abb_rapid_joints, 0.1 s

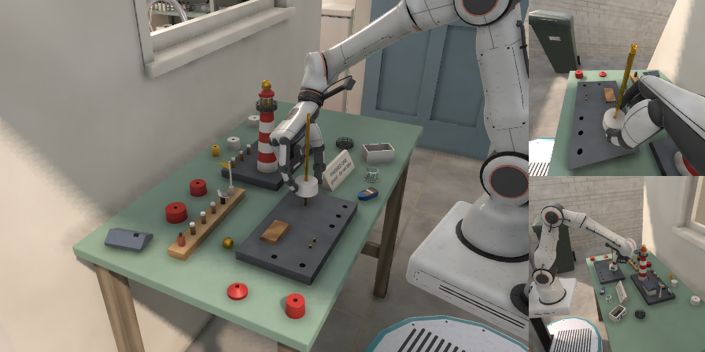R joints -1 16 110 21 85 -109, 467 178 97, -41 13 -90, 30 95 1, 31, tips 21 32 176, 21 103 178, 9 64 89, -14 60 80, -31 59 72. Torso joints 410. Base. Camera -68 939 666, 57 -64 -51, -76 -65 -2
MoveAbsJ [-1.2,15.5,110.1,21.4,85.2,-109.4], vmax, fine, tool0;
g_MoveTo 30.5;
Set_thumb [20.6,31.6,176.1];
Set_index [20.9,103.2,178.0];
Set_middle [8.7,63.7,89.1];
Set_ring [-14.1,60.4,79.5];
Set_little [-31.4,59.0,72.1];
Set_torso [410.1];
Set_base [0.0,0.0,0.0];

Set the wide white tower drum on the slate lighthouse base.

MoveAbsJ [-1.2,17.9,112.1,24.4,80.8,-111.5], vmax, fine, tool0;
g_MoveTo 15.4;
Set_thumb [22.4,44.4,174.0];
Set_index [22.8,89.5,175.5];
Set_middle [8.8,63.2,89.4];
Set_ring [-14.3,60.7,79.3];
Set_little [-30.7,59.1,72.4];
Set_base [-0.1,-0.1,0.0];
